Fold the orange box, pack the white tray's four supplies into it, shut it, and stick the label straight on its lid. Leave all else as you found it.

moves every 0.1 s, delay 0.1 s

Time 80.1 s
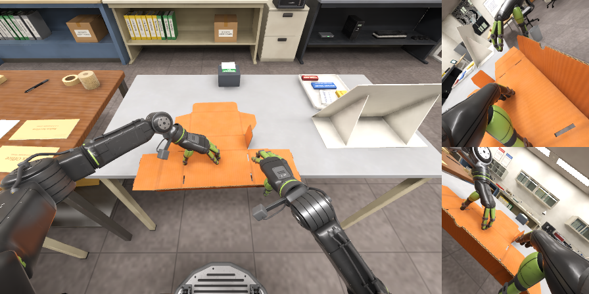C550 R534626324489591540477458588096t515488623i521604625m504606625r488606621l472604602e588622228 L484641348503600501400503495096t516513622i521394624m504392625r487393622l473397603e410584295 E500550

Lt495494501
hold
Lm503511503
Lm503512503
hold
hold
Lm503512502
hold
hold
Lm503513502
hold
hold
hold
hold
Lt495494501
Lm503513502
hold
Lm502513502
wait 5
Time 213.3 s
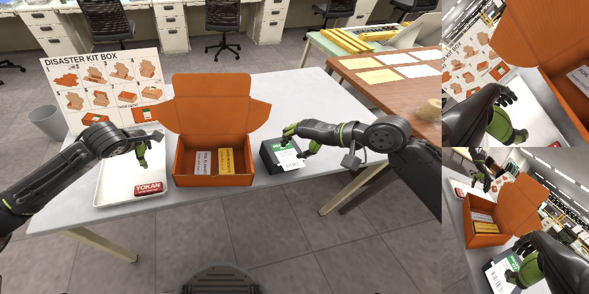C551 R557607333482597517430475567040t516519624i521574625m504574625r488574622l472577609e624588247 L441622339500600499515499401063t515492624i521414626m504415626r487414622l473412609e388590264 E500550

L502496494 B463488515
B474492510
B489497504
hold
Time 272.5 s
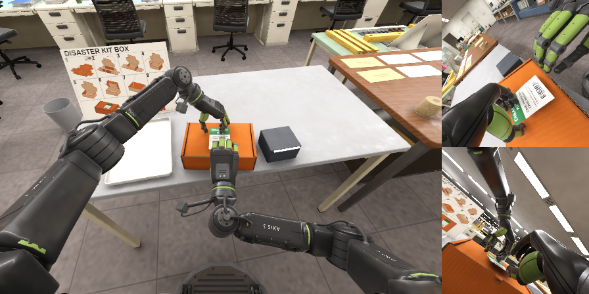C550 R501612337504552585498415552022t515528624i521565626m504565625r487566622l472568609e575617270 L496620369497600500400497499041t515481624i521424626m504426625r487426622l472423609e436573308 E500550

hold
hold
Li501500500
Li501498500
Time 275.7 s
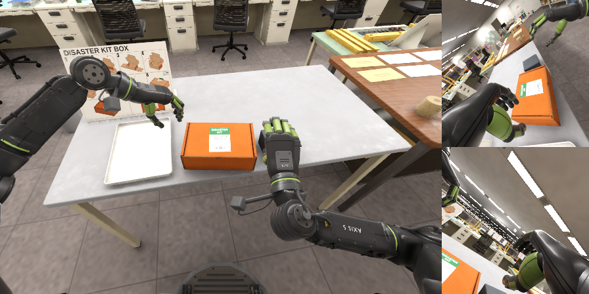C550 R534590330504552586498414552060t515509624i521584626m504584625r487585622l472587610e607603263 L464594352513599506411514456041t515481624i521425626m504425625r487426622l472423609e392572285 E500550

hold
hold
hold
hold
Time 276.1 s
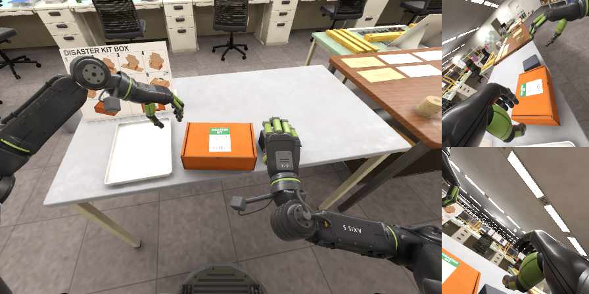C550 R534590330504552586498414552060t515509624i521584626m504584625r487585622l472587610e607603263 L464594353512599506411514456041t515481624i521425626m504425625r487426622l472423609e392572285 E500550

hold
hold
hold
hold
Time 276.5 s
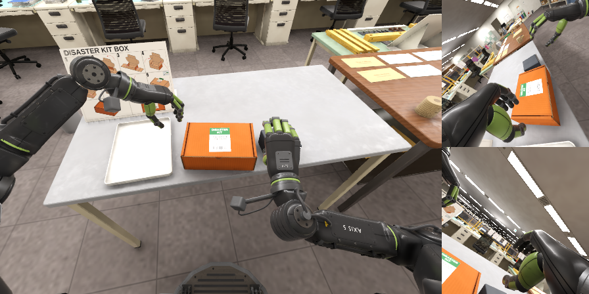C550 R534590330504552586498414552060t515509624i521584626m504584625r487585622l472587610e607603263 L464594353512599506411514456041t515481624i521425626m504425625r487426622l472423609e392572285 E500550

done
